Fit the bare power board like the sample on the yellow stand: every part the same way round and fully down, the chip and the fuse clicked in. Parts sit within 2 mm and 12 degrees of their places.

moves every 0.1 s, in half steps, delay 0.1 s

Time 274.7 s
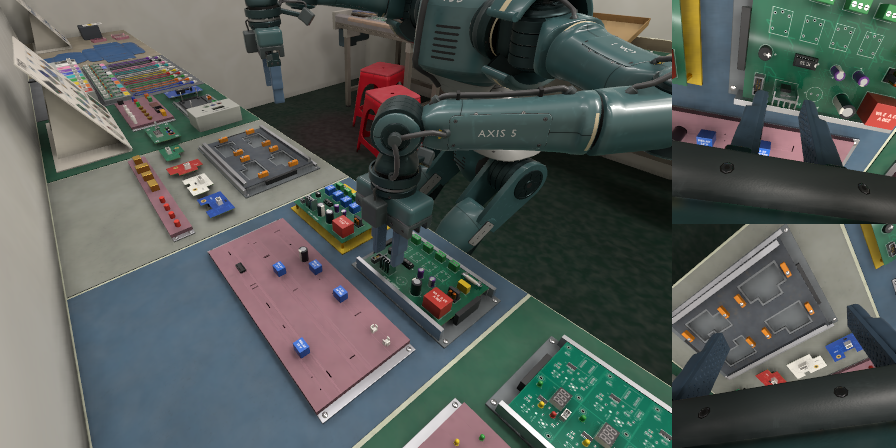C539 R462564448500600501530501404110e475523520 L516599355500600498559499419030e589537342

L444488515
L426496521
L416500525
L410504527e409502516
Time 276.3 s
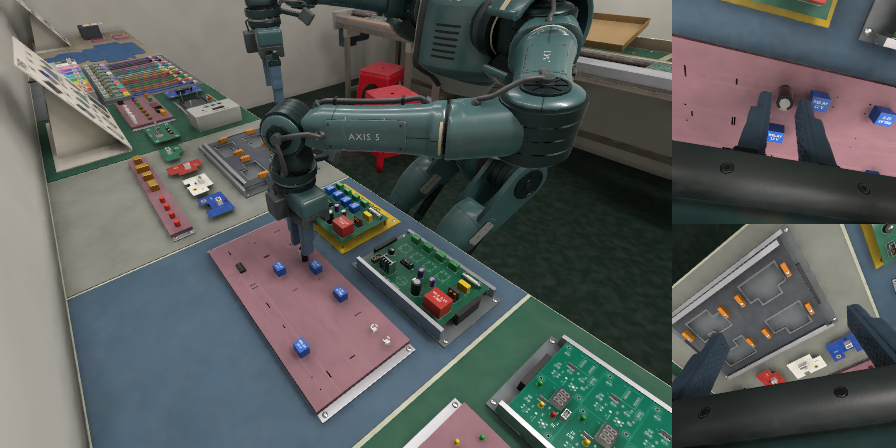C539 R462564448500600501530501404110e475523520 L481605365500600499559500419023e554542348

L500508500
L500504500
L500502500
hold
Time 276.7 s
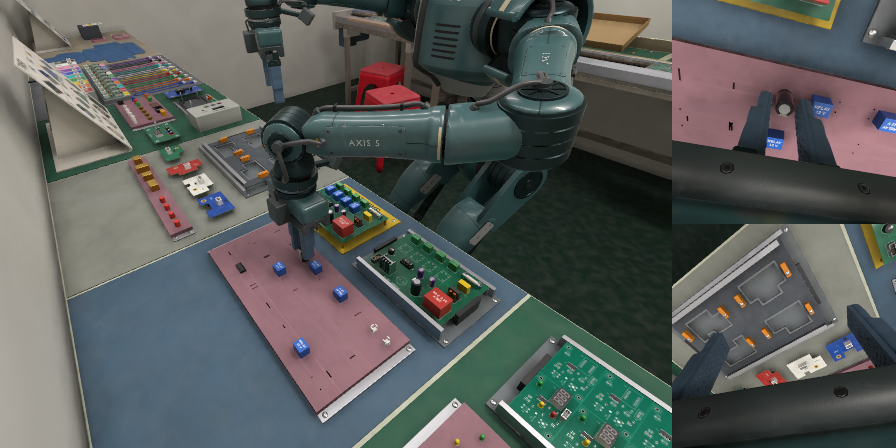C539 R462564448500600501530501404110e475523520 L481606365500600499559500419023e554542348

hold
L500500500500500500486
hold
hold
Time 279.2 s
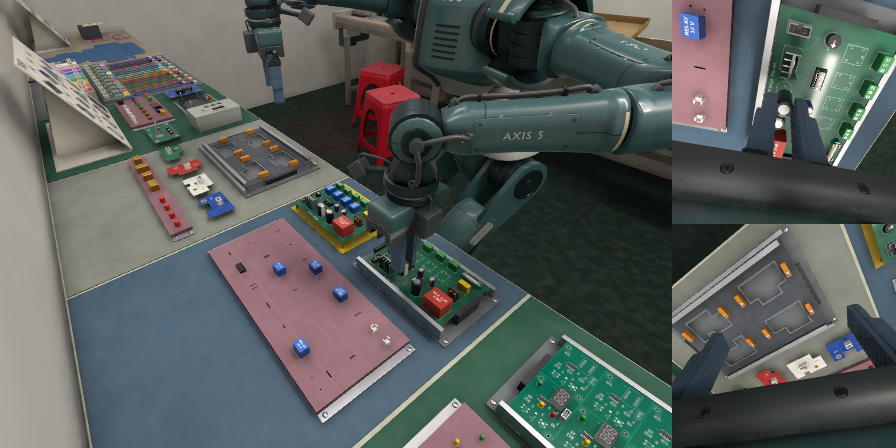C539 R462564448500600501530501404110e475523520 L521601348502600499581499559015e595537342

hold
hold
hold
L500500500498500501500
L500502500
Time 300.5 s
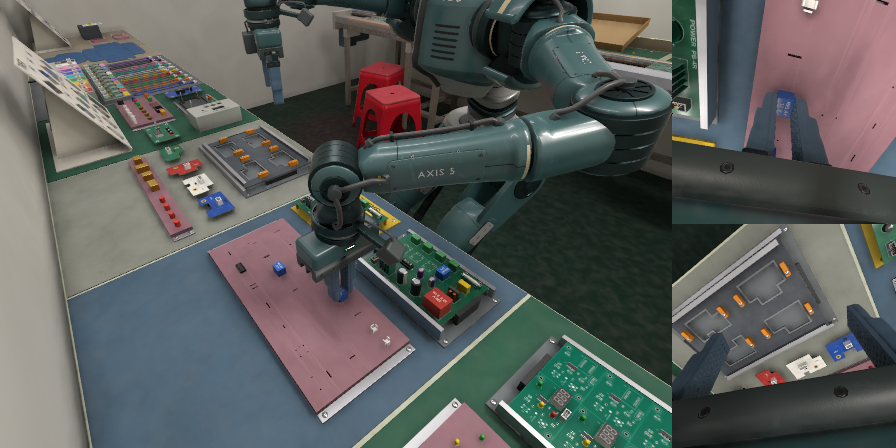C539 R462564447500600501530501404110e475523520 L497608343500600502420501440014e571541343

hold
hold
hold
hold
hold
hold
hold
hold
hold
hold
hold
hold
hold
hold
hold
hold
hold
hold
hold
hold
hold
hold
hold
hold
hold
hold
hold
hold
hold
hold
hold
hold
hold
hold
hold
hold
hold
hold
hold
hold
hold
hold
hold
hold
hold
hold
hold
hold
hold
hold
hold
hold
hold
hold
hold
hold
hold
hold
hold
hold
hold
hold
hold
hold
hold
L500474500
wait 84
L500474500
hold
hold
hold
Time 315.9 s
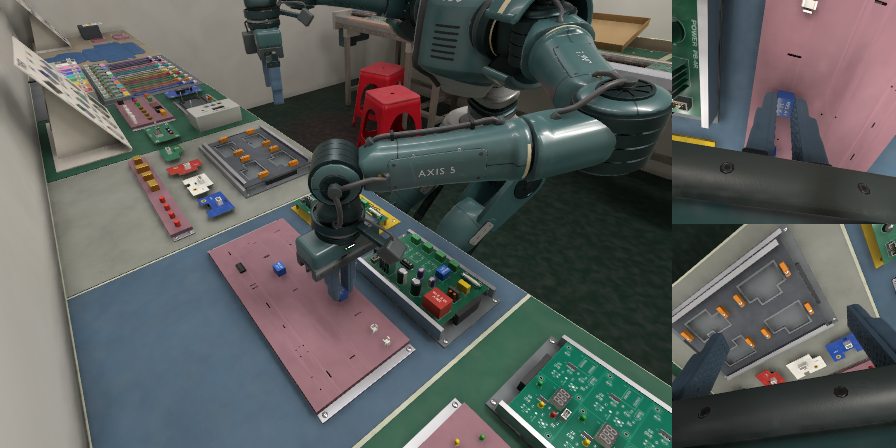C539 R462564447500600501530501404110e475523520 L497607343500600502420501440014e572541343

hold
hold
hold
hold
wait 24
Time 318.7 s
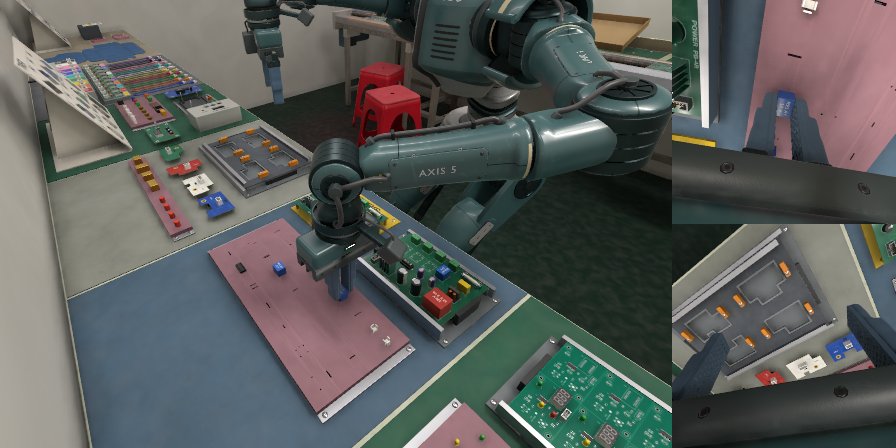C539 R462564447500600501530501404110e475523520 L497607343500600502420501440014e572541343

hold
hold
hold
hold
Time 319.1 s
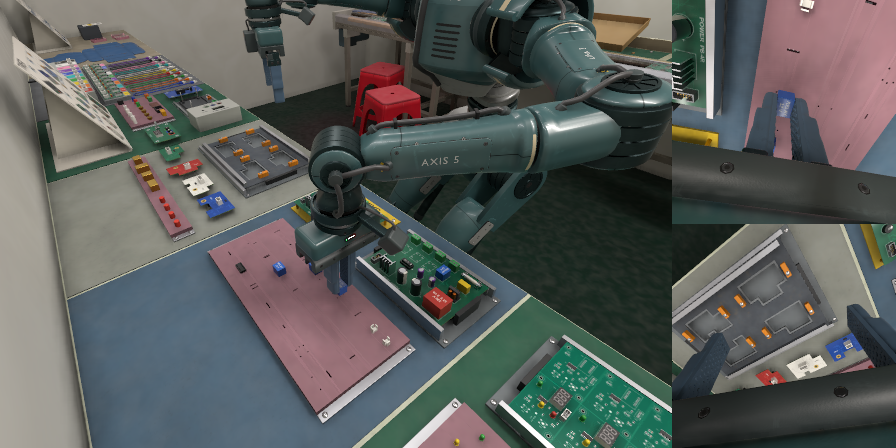C539 R463564448500600501530501404110e475523520 L497604343499600502420500440014e572540343

hold
hold
hold
L510488503500490500500
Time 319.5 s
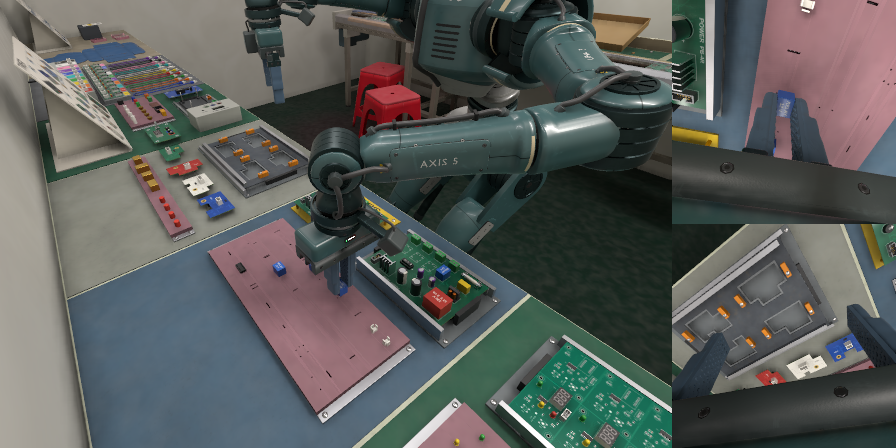C539 R462564448500600501530501404110e475523520 L497604343500600502420501440014e572540343

L520476507500476500500
L540468513500454500500
L554468519500436500500
L567472522500422500500
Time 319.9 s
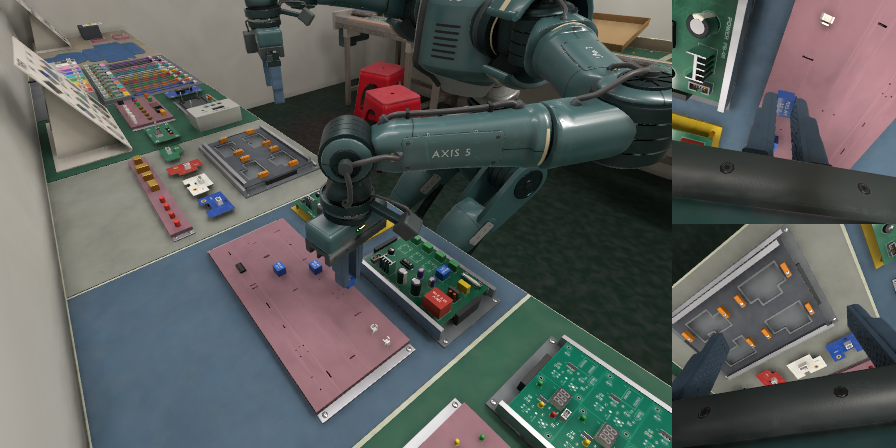C539 R462564448500600501530501404110e475523520 L503599345499600501437500422014e580538342

L572478523502414499500
L574486525502410499500
L574492525502410499500
L575498526500410497500
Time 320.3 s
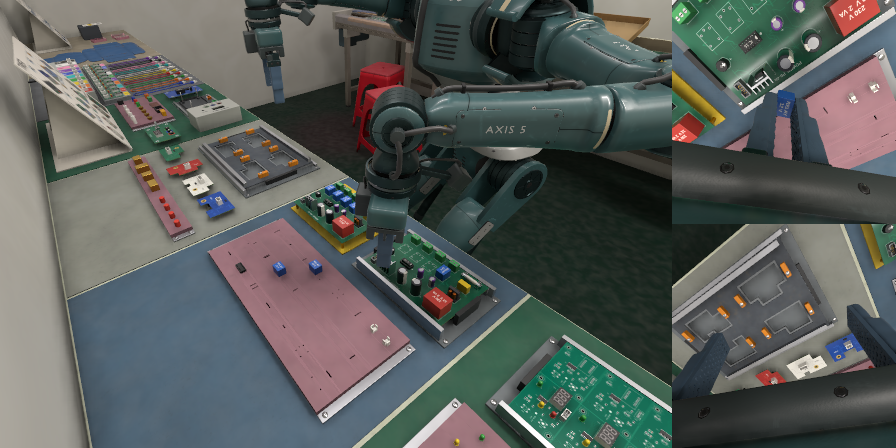C539 R462564448500600501530501404110e475523520 L518595350498600500495500400014e595536342

L571502524502414499500
L560508520502426499500
L546514515502444499500
L527522510502466499500
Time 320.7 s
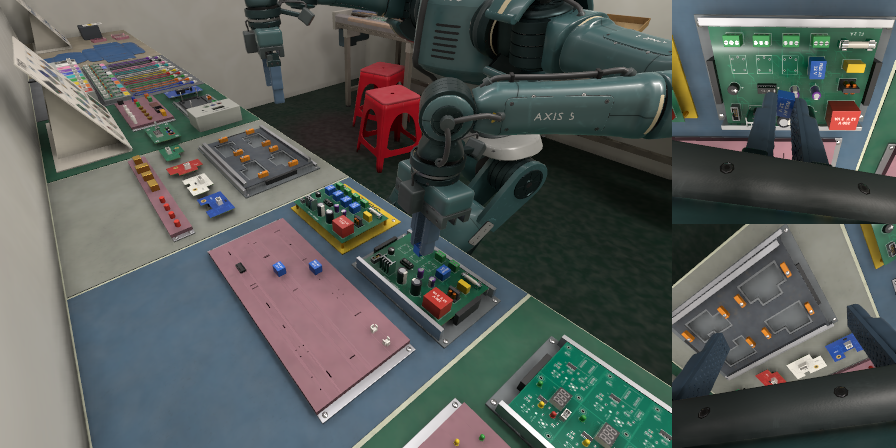C539 R463564448500600501530501404110e475523520 L531596355499600499550500413014e607534345

L511528504502484499500
L504528502
L500526500
L500514500498500501500
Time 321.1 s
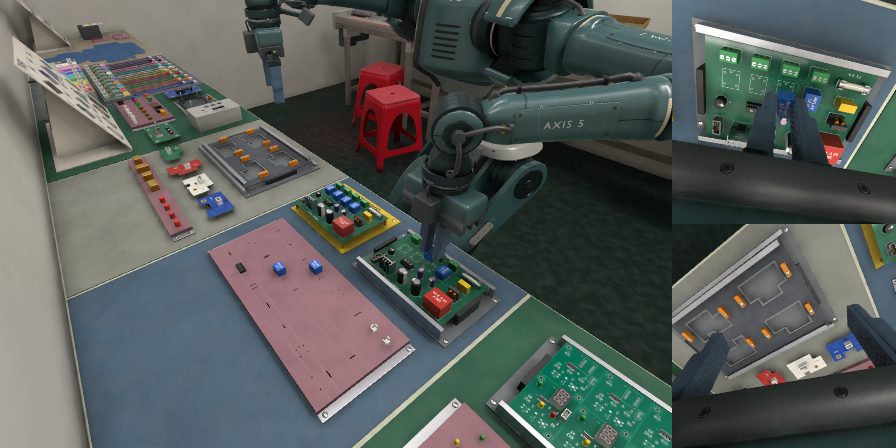C539 R462564448500600501530501404110e475523520 L534601356500600500559500420014e607534345

hold
L500500500
hold
hold
L500502500501500502500
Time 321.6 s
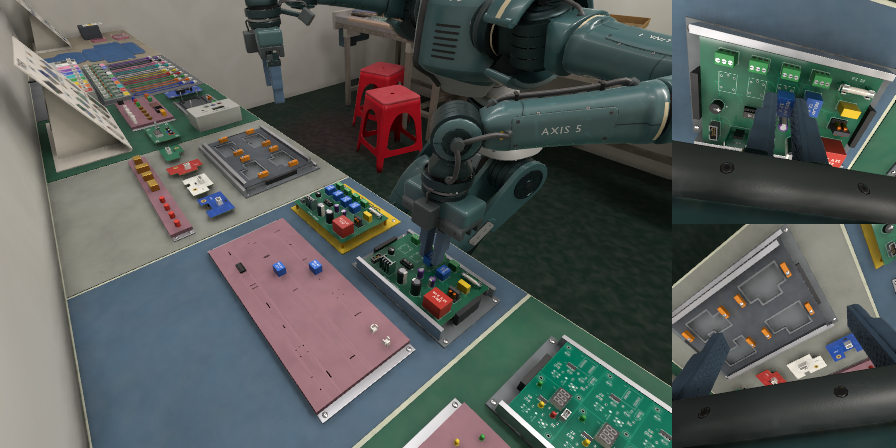C539 R462564448500600501530501404110e475523520 L534603356500600499559500420014e607534345

L500506500502500503500
L500506500501500504500
L502504499501500504500
L500506500
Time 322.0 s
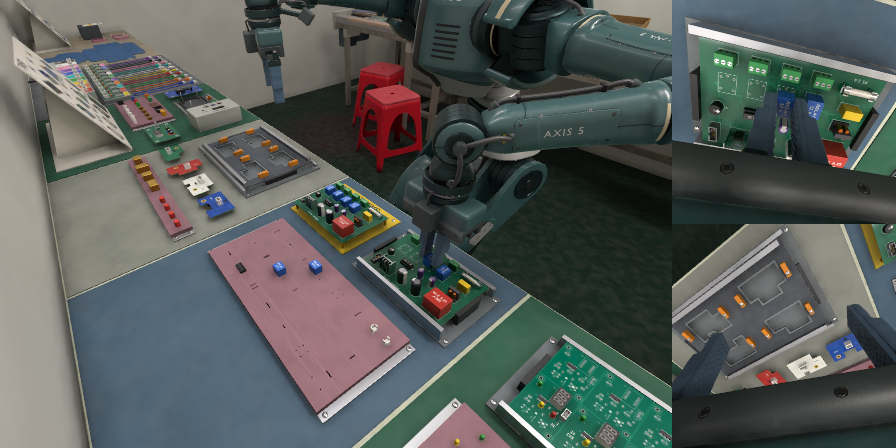C539 R462564448500600501530501404110e475523520 L534604356497600500559502420014e609533345

L500508500
L500510500
L500512500
hold
hold
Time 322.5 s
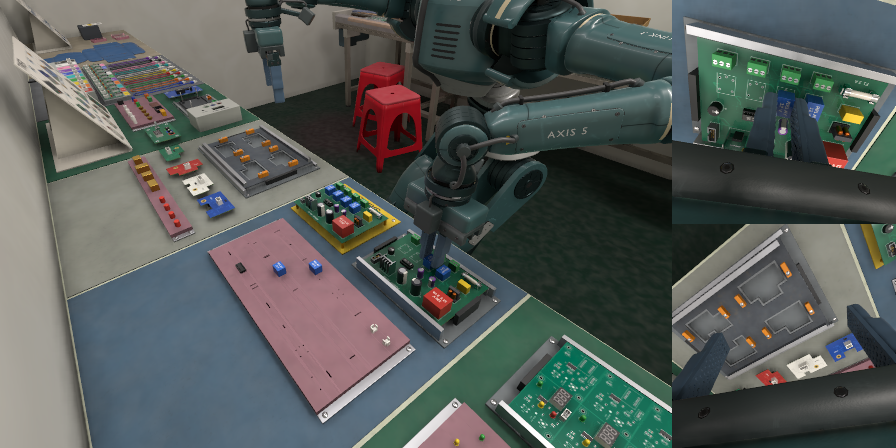C539 R463564448500600501530501404110e475523520 L534604356497600500559502420014e609533345

L500506500
L500498500
L500498500500498500500
L498498501
L498502501
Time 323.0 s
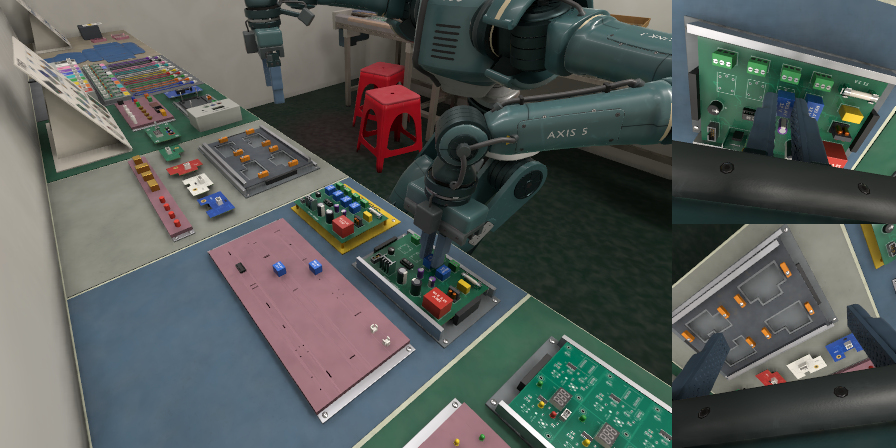C539 R462564448500600501530501404110e475523520 L534604356497600501560503420014e609533345

L500508500499500498500
L500510500
L500512500
hold
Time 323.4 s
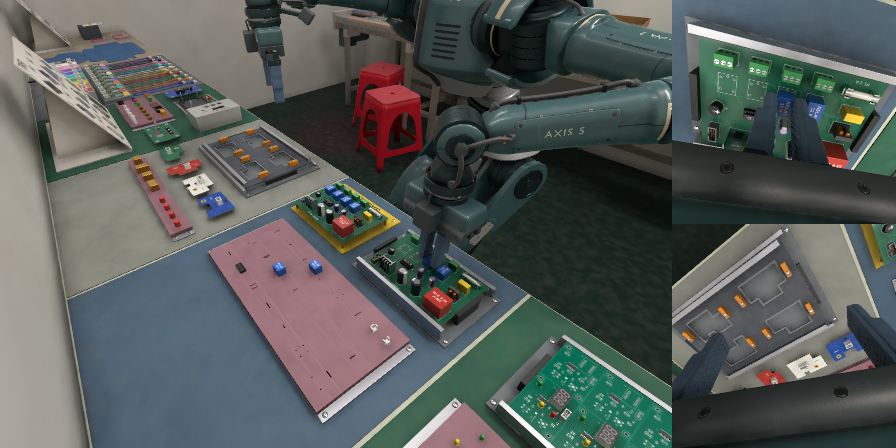C539 R463564448500600501530501404110e475523520 L534604356497600500560502420014e608533345

hold
L502506499
L502498499
hold
L500498500501502502500
L500504500
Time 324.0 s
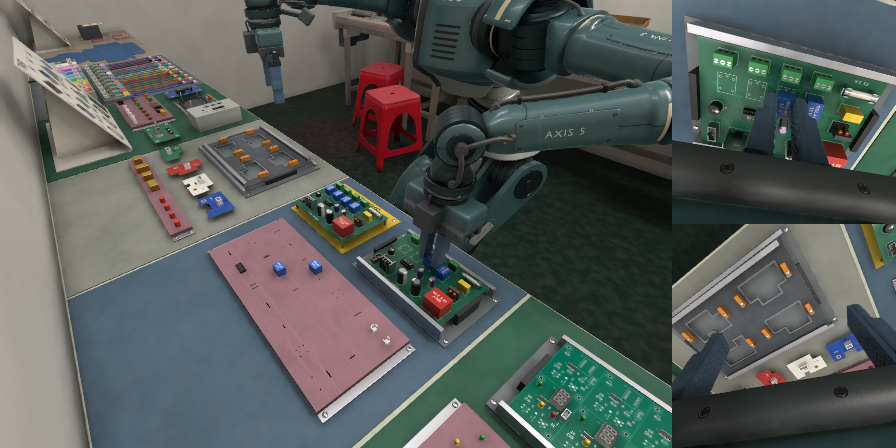C539 R462564448500600501530501404110e475523520 L534604356497600500560502420014e609533345

L500508500
L500510500
L500508500
hold
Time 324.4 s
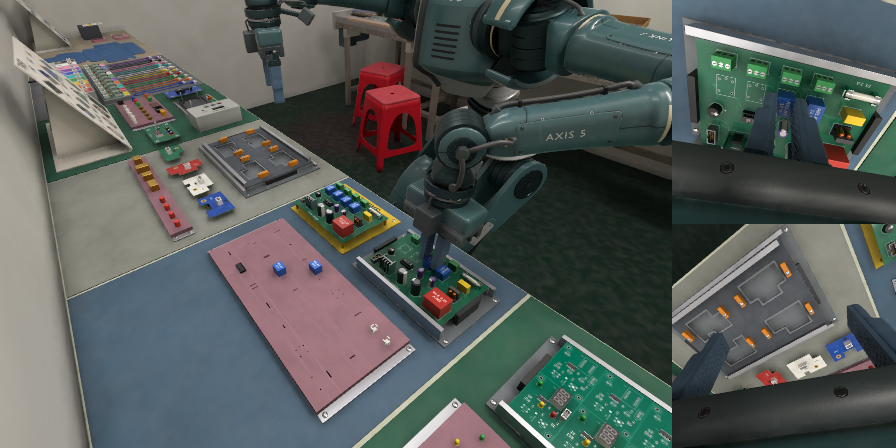C539 R462564448500600501530501404110e475523520 L534605356497600501559503420014e609533345

hold
L500504500500500500510
L500504500500500500503
hold
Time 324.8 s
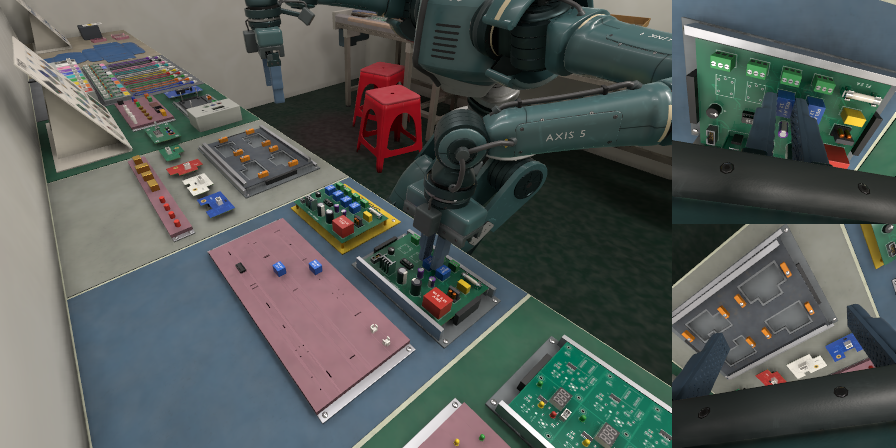C539 R462564448500600501530501404110e475523520 L534606356497600501559503420018e609533345

L500490500
L498478501498502501500
L487472500500512500500
L473476500500526500500
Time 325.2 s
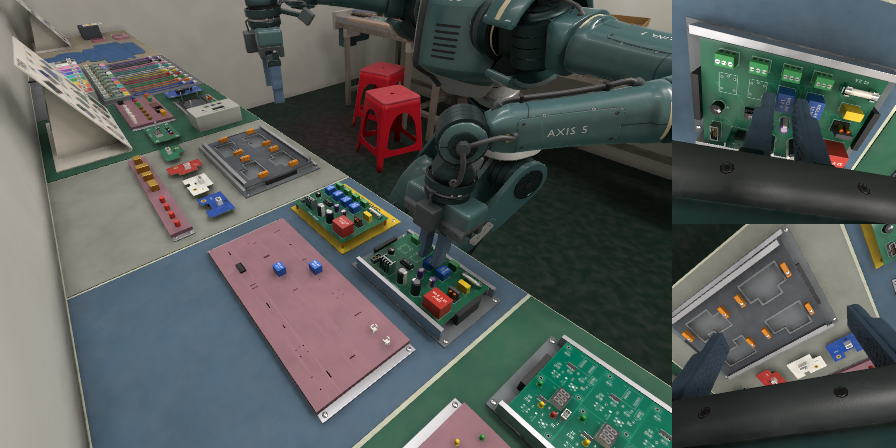C539 R463564448500600501530501404110e475523520 L533602356496600500557502418017e608533345

L445482504500550500500
L422488506499572498500
L406492505498588497500
L398498504498596497500
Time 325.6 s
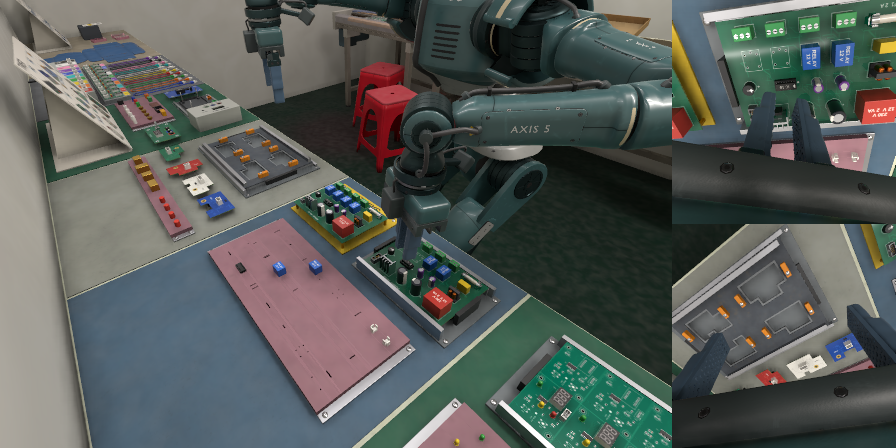C539 R462564448500600501530501404110e475523520 L518599357498600502512502401017e593537342

L394502505497600500500
L395506507497600500500e392516509
L401510505498594501500e399512516
L412516503498584501500e416506518
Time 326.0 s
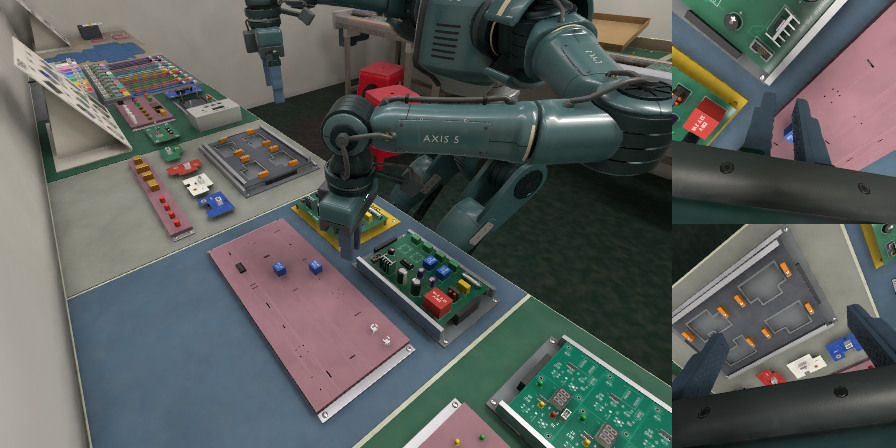C539 R462564448500600501530501404110e475522520 L496600358500600502444502417017e570541343

L435522504498562501500e436512518
L458522501497540502500e464508512
L482516499498520501500e485506506
hold
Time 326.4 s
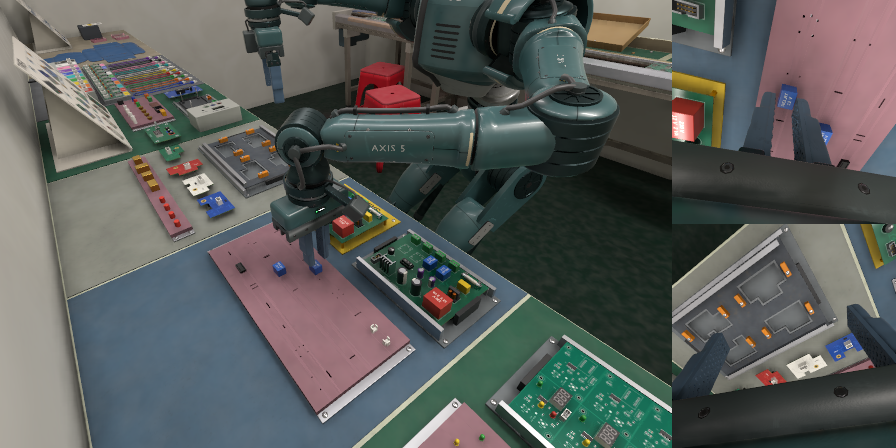C539 R462564448500600501530501404110e475523520 L486605358500600501420501441017e560543346

hold
hold
L500500500500500500505
hold
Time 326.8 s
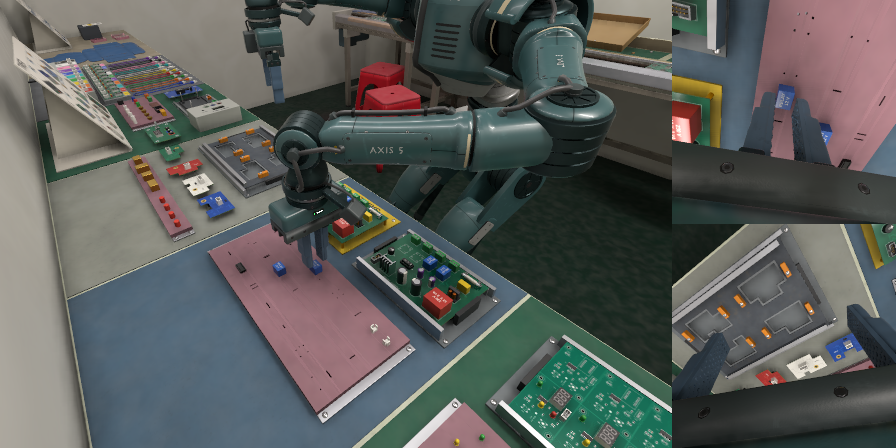C539 R462564448500600501530501404110e475523520 L486605358500600501419501441022e560543346

hold
L500506500501498502500
L502514499
L502516499
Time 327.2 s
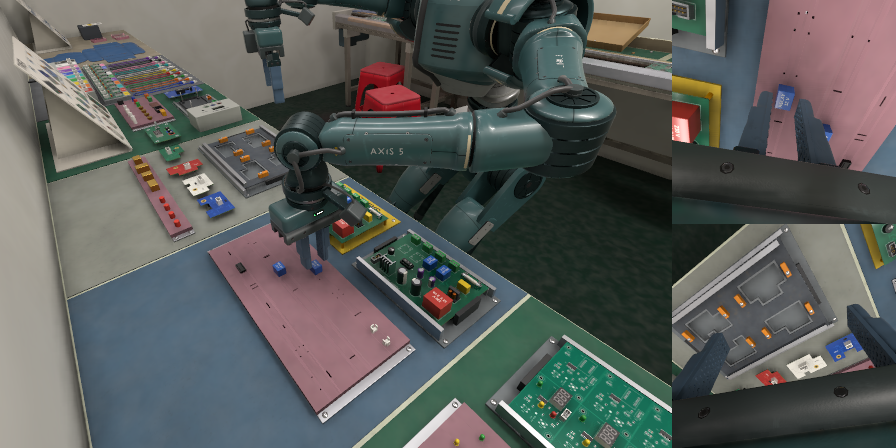C539 R462564448500600501530501404110e475523520 L486606358500600501420501440022e560544346

L500512500
L500508500
L500506500
hold
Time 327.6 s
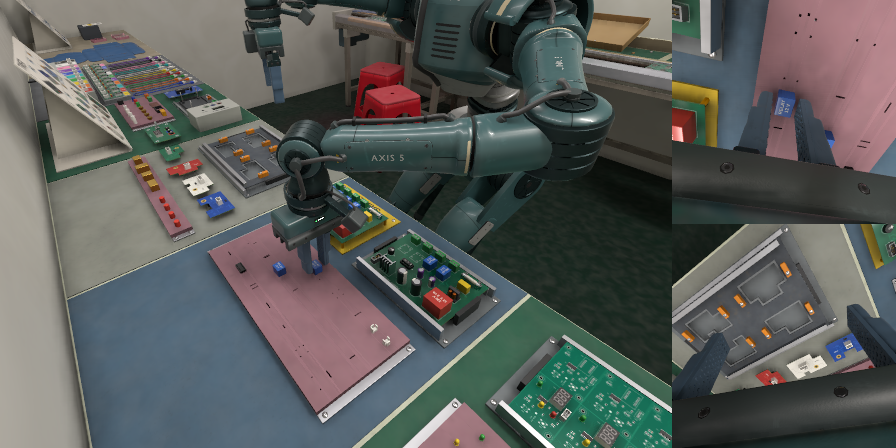C539 R462564448500600501530501404110e475523520 L486608358500600501420501440022e560545346

hold
hold
L500500500500500500478
hold
hold
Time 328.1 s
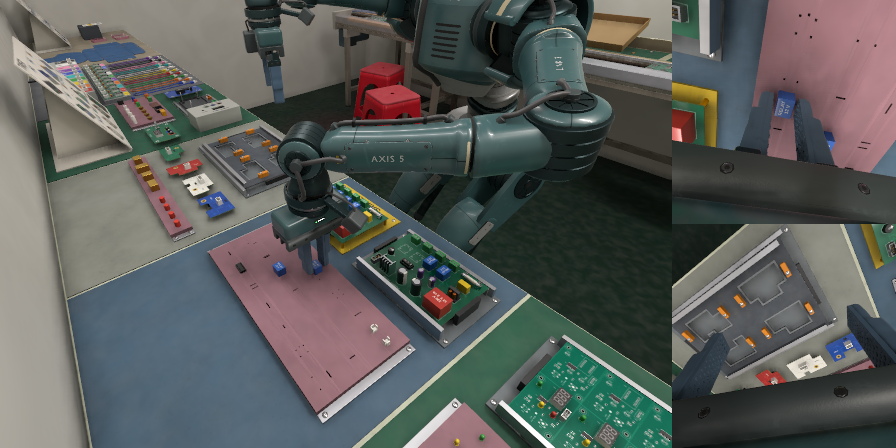C539 R462564448500600501530501404110e475523520 L486608358500600501420500440015e560545346

hold
L500498500
L500494500
L500490500
L500484500
L500480500
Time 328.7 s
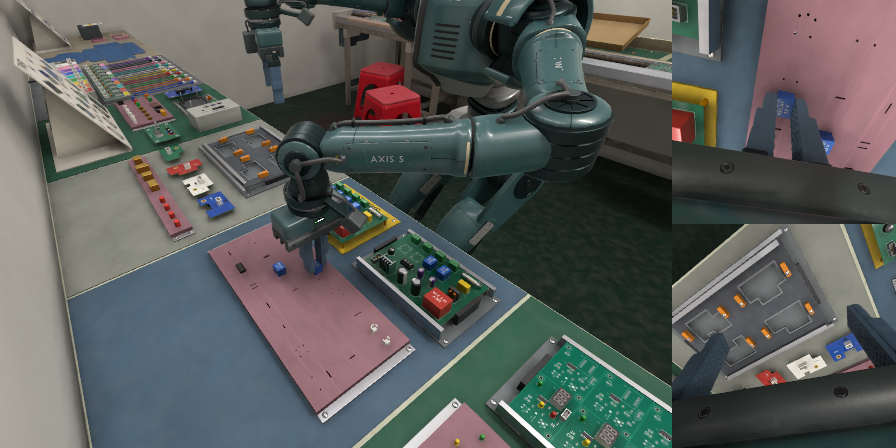C539 R462564448500600501530501404110e475523520 L486608358500600501420501440014e560545346

L500476500
hold
L500474500
hold
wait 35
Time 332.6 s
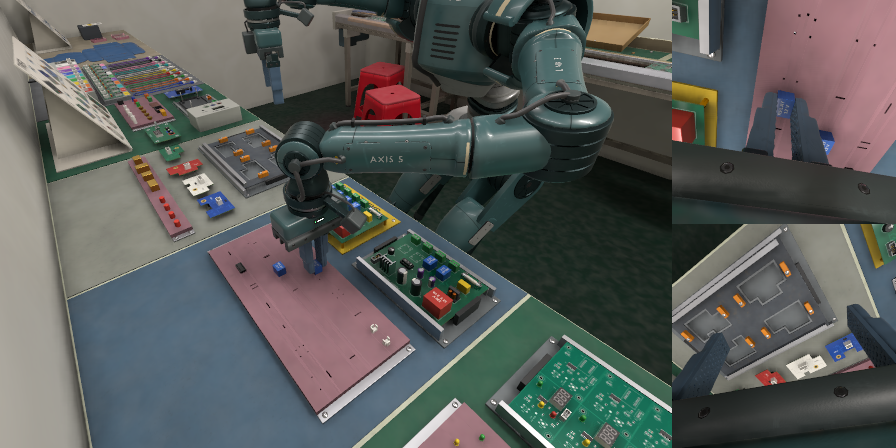C539 R462564447500600501530501404110e475523520 L486608358500600502420501440014e560544346

hold
hold
hold
hold
hold
hold
hold
hold
hold
hold
hold
hold
hold
hold
hold
hold
hold
hold
hold
hold
hold
hold
hold
hold
hold
hold
hold
hold
hold
hold
hold
hold
hold
hold
hold
hold
hold
hold
hold
hold
hold
hold
hold
hold
hold
hold
hold
hold
hold
hold
hold
hold
hold
hold
hold
hold
hold
hold
hold
hold
hold
hold
hold
hold
hold
hold
hold
hold
L500476500
hold
hold
hold
hold
hold
hold
hold
hold
hold
hold
hold
hold
hold
hold
hold
hold
hold
hold
hold
hold
L500474500
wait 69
